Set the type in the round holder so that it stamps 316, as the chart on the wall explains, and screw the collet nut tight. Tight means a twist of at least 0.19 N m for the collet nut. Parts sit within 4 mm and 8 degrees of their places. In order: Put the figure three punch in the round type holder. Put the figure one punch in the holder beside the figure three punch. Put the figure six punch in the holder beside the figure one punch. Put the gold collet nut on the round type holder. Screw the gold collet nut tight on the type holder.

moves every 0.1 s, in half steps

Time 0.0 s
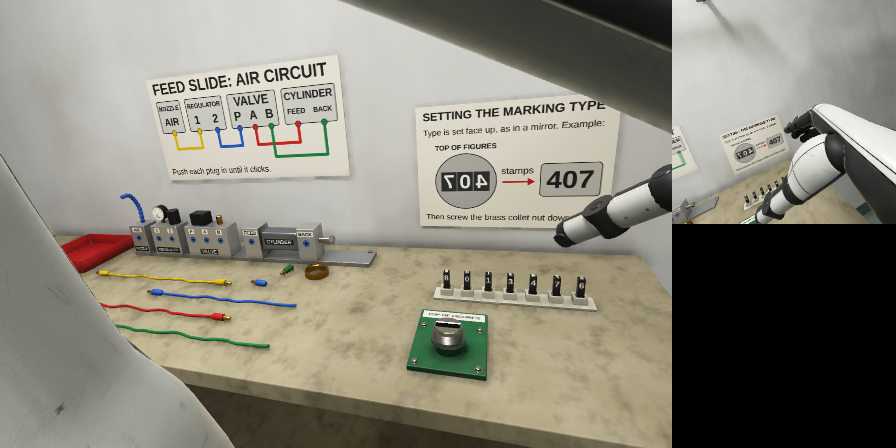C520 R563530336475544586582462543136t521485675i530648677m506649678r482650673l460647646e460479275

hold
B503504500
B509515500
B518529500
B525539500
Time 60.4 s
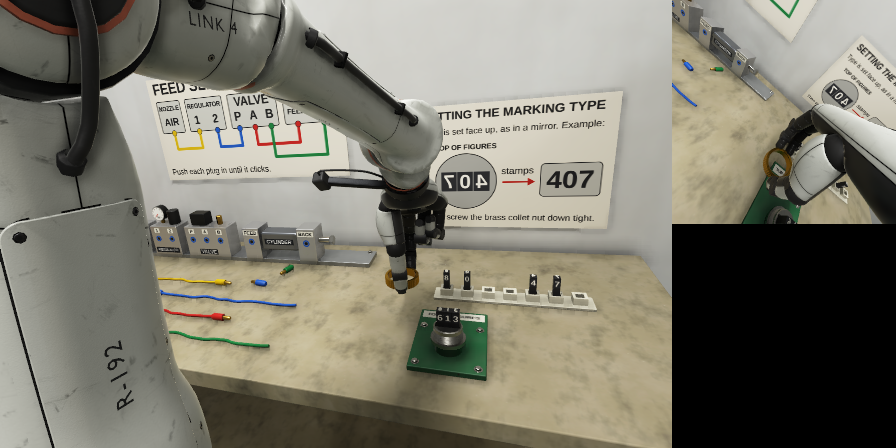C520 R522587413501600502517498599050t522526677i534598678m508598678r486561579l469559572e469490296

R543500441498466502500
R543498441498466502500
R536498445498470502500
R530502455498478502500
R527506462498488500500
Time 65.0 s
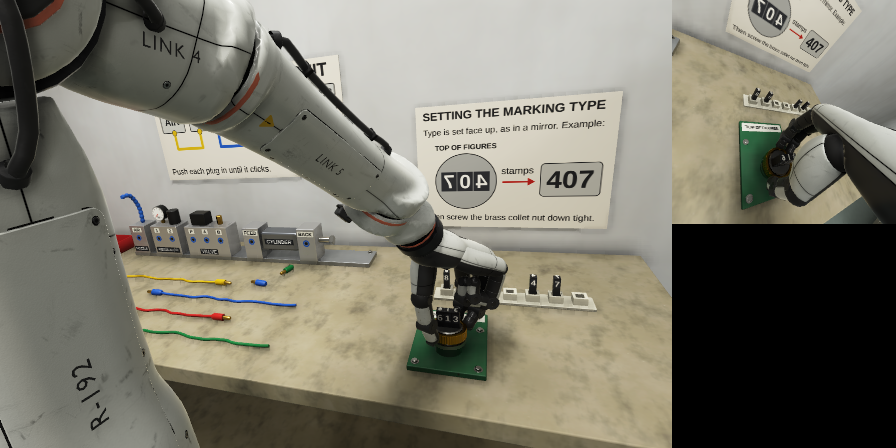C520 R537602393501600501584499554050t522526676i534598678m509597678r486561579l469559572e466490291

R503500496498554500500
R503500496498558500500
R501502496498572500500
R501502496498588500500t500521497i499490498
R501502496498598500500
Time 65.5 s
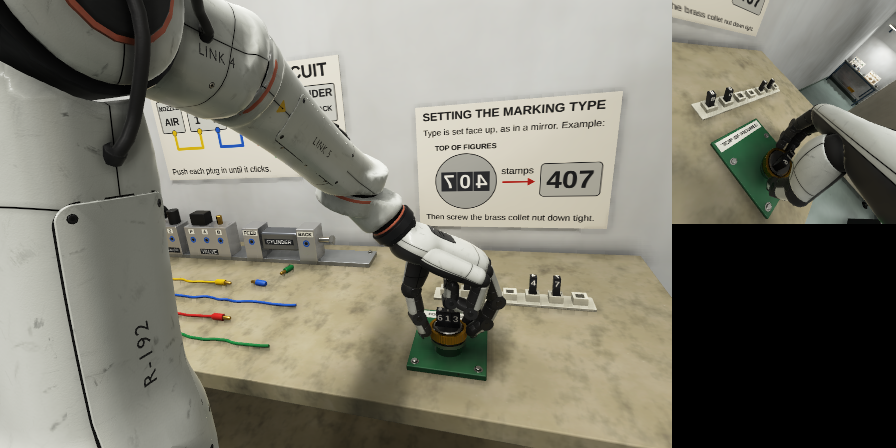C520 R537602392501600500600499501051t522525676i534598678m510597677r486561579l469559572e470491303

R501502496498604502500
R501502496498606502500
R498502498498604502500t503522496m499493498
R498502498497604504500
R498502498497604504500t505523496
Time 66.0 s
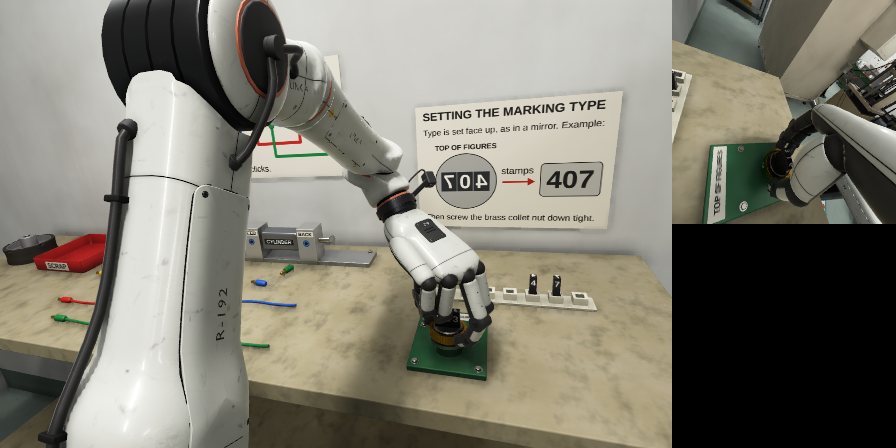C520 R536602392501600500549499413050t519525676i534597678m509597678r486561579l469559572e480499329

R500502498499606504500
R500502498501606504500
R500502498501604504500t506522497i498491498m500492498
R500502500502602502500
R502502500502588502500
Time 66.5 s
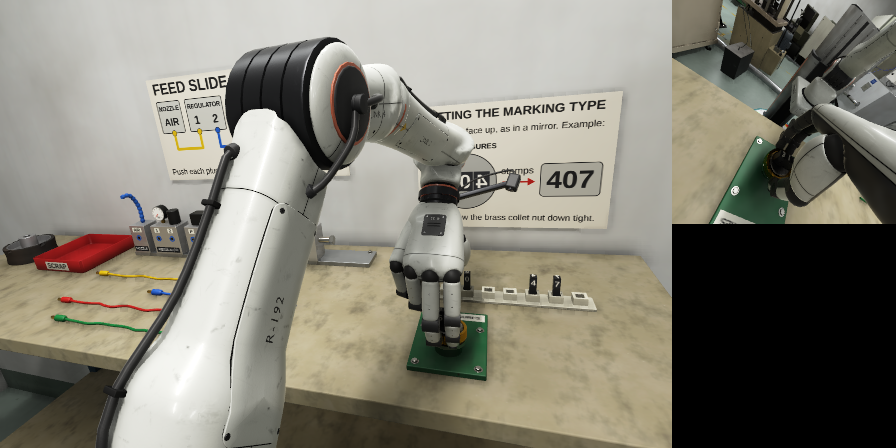C520 R535602392500600499454499411050t519526676i534597678m509597678r486561579l469559572e495510339

R502502498501568504500t505517497i499492498m500493498
R504502499504544503500t502506499i500497499m500497499
R504502499504522501500t500499500i500501500m500501500
R505502497504504501500t500498500
R504502499502490502500t500498500i500501500m500501500
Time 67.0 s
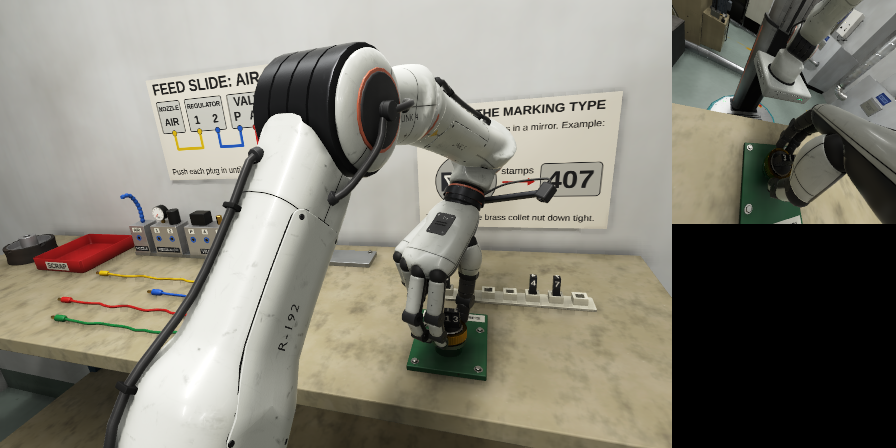C520 R535602392499600499425499434053t519525676i534599678m508599678r486561579l469559572e499511338

R504500501502468500500t500497500i500502500m500501500
R502500500502448500500t500495500i500506500m500505500r500499501l500499501
R502500500502424500500t501496500i500511500m500510499r500499505l501498505
R502498502502406500500t502500500i500509500r500498505l500498504
R498498502500398498500t502503500i500504500m501505500r500498509l501498508
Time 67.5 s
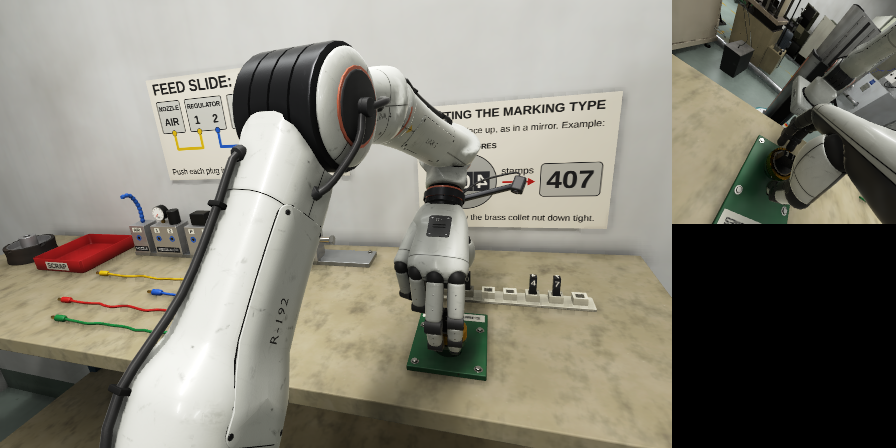C520 R536603392499600500462499407067t520520676i534608678m508608678r486559583l469557575e493509339

R498498502498396498500m501500500r500499506
R496498501498396500500r500500505l501500504
R498496500500396500500m500499500r500500503l501500502
R498496500500394498500r500500503l500500503
R496496499500396498500
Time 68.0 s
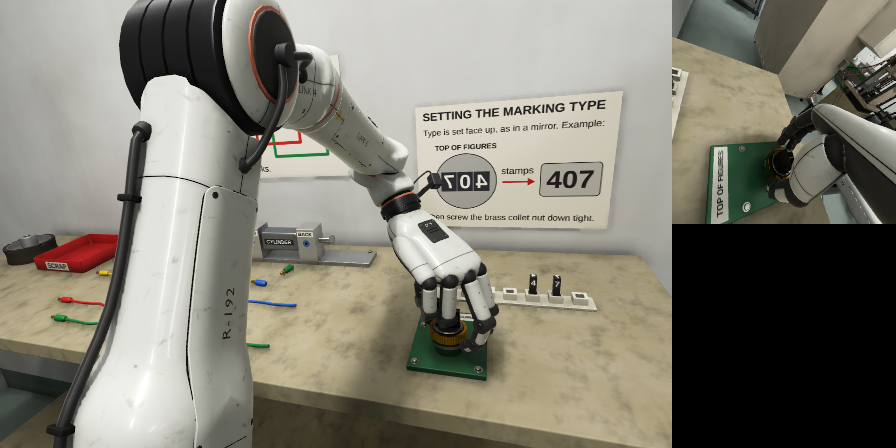C520 R537603392500600499562499422066t521523676i534610678m509610678r486558592l470556583e479498327

R496496499500396498500r500499502l500500502
R496496497500398498500
R496496497502398500500
R496498497502400500500
R498498498502410498500
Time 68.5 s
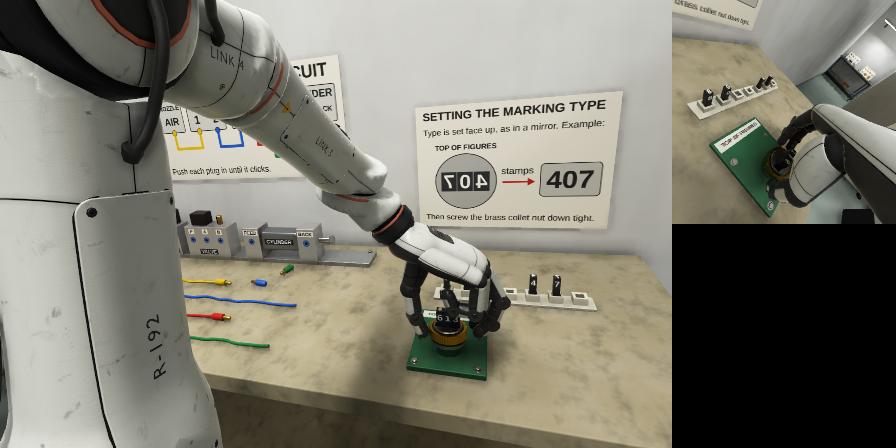C520 R536603392500600498600500497065t521523676i534610678m509610678r486557594l469556585e470490301

R498496498502424498500
R498496498502430500500
R498496498504444501500
R500498500504462499500
R500496500504470499500
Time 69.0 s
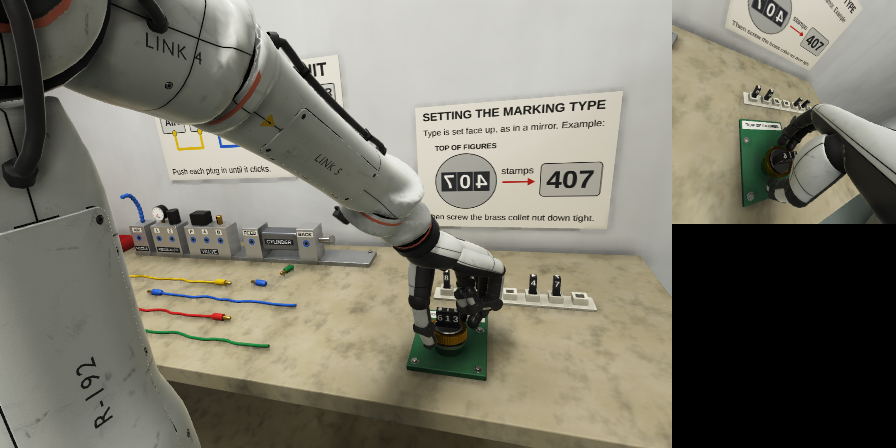C520 R536603392501600499581499559065t521523676i534610678m509610678r486557594l469556585e466490291

R500498498502472500500
R502496498502472500500
R502498500502472500500
R500498500502472500500
R500498498500472500500
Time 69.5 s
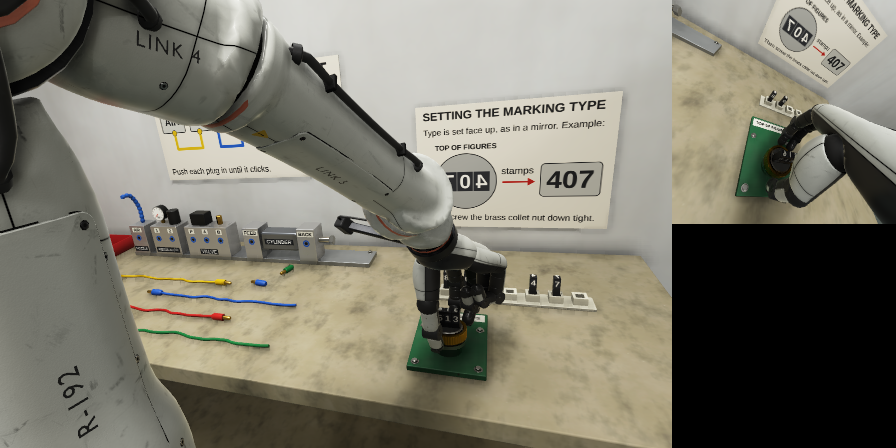C520 R536603392501600500562499578065t521523676i534610678m509610678r486557594l469556585e465490290

R500498498500472500500
R500498500502474500500
R502498500502474502500
R500500500502472502500
R500500500502472500500
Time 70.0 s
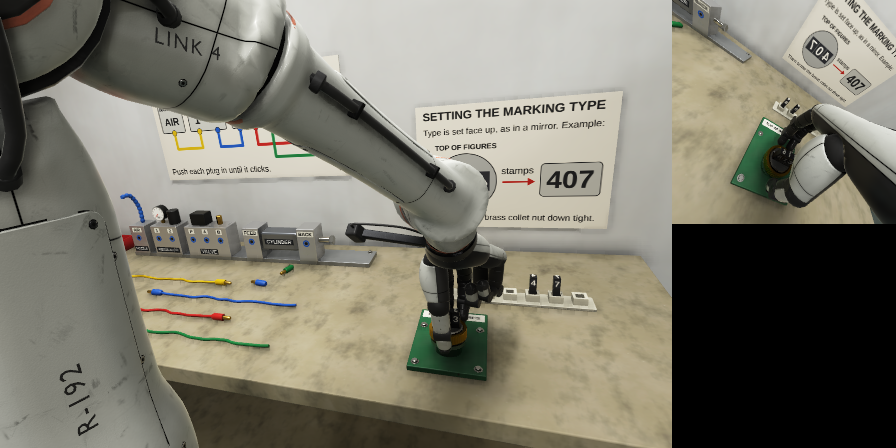C520 R536603392501600500540499592065t521523676i534610678m509610678r486557594l469556585e466490292

R500500498500472500500
R500498498500468500500
R502500498500460502500
R500500500500450502500
R502500500500446500500
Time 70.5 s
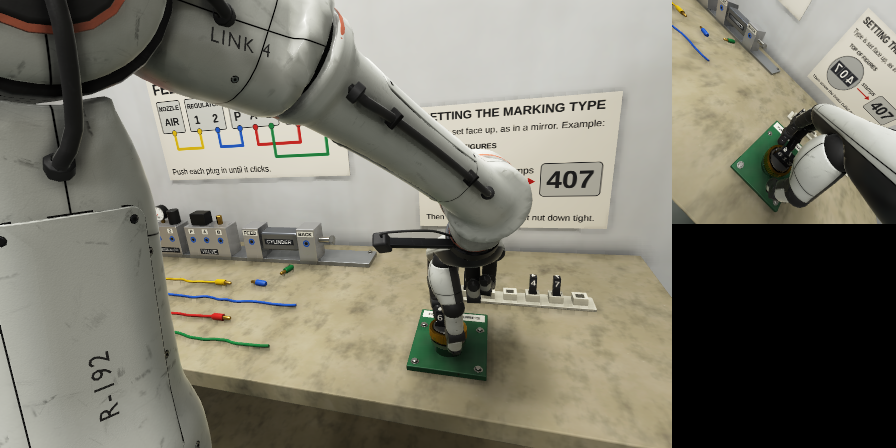C520 R536603392501600501505499600065t521523676i534610678m509610678r486557594l469556585e472490297

R502500498500436500500
R500500498500420502500
R500502498498408502500
R500504498498404502500
R500502498497406504500
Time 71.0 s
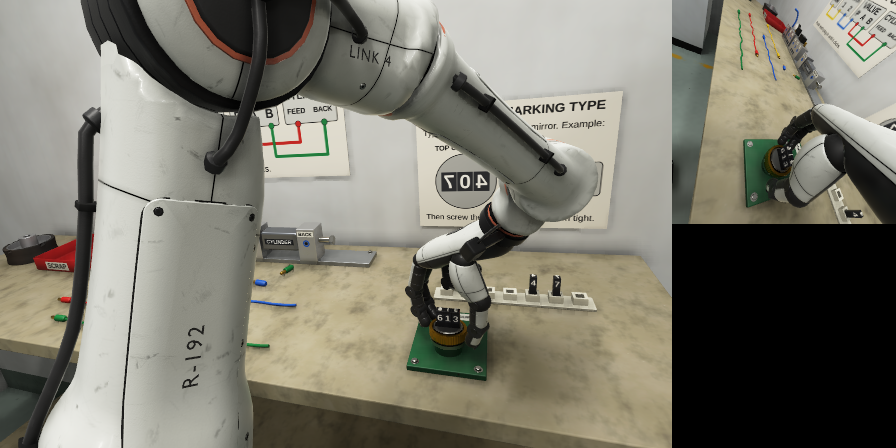C520 R536602392502600503435499576065t521523676i534610678m509610678r486557594l469556585e488494310

R502502498495420503500
R502502498495444503500t500504500i500495500m500496500
R498502498496464501500t500505500m500495500
R498502498496482501500i500495500m500495500
Rt500504500i500501500m500495500
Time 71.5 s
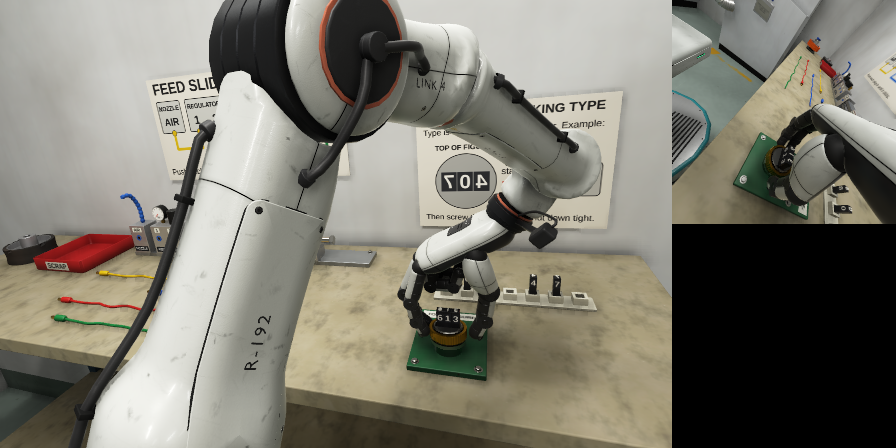C520 R536603393500600502407499537057t521527676i534606678m509606678r486557594l469556585e498501320

Rt500503500i500501500m500501500
Rt500503500m500501500
Rt500504500
hold
Rt500499500
R496498497t500504499i500496499m500496499r500500499l501500499
Rt501511498i499493499m500493498r500500496l501500496
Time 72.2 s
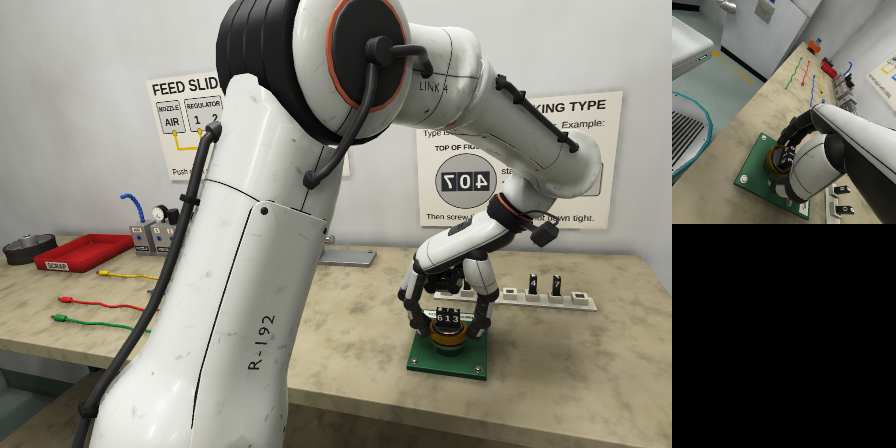C520 R536603392499600501407499537054t521531676i534606678m509606678r486557594l470556585e498501320

Rt501518497i499490499m500491498
Ri499492499r500500496l501501496
Rt502518496i499492499m500491498r500500496l501501496
Rr500500496
R498500498500504500500r500501496l500501497
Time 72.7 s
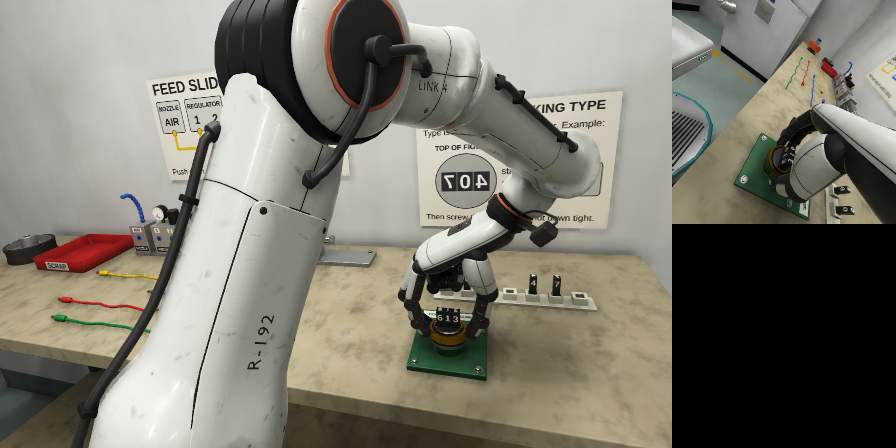C520 R536603392499600501407499537050t521532676i534604678m509604678r486557587l470557578e498501320

R498500498500512500500r500501496l500501497
R498498498500530500500
R498498498500550500500r499501496l500501497
R498498498502572498500
R498498498502592498500
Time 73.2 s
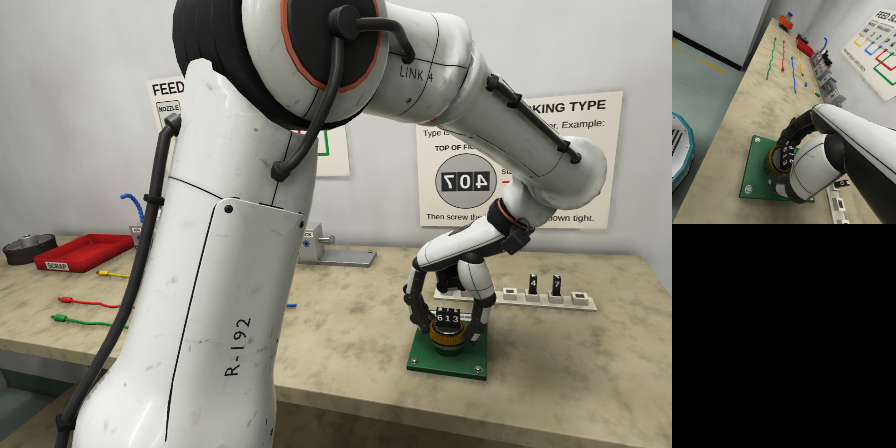C520 R536603392499600500426499567050t522532676i534604678m509604678r486558581l469559574e492497313

R498498498502598498500r500502499l500501498
R498498500502598498500
R498498500503584496500
R500498500503568496500t501519496r499502499
R500498500503556496500
